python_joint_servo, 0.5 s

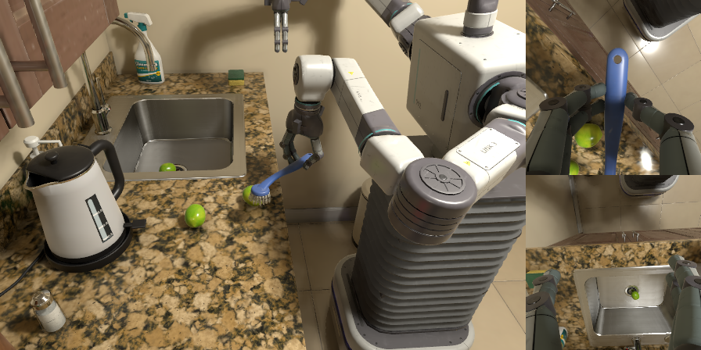R joints 148 60 -122 96 -66 101 122, 489 -318 260, 0 0 -100, 0 100 0, 126, tips 0 -75 146, 12 74 147, -12 74 147. L joints 94 42 -79 128 90 -96 44, 468 94 82, 4 -3 -100, -75 66 -5, 19, tips 0 20 145, 12 -15 146, -12 -16 146. Torso joints 231. Camera 611 871 628, -5 -80 -60, -100 6 1
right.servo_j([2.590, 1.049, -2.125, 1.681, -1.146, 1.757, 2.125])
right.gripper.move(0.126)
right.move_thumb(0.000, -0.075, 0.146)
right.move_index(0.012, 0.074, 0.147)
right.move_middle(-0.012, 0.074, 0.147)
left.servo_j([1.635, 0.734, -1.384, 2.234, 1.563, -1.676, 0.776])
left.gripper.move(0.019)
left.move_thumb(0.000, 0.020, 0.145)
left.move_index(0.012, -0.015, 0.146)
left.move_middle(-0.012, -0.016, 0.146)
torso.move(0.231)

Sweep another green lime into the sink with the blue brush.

left.servo_j([1.550, 0.722, -1.473, 2.239, 1.408, -1.617, 0.778])
left.gripper.move(0.004)
left.move_thumb(0.000, -0.003, 0.134)
left.move_index(0.012, 0.002, 0.138)
left.move_middle(-0.012, 0.002, 0.139)
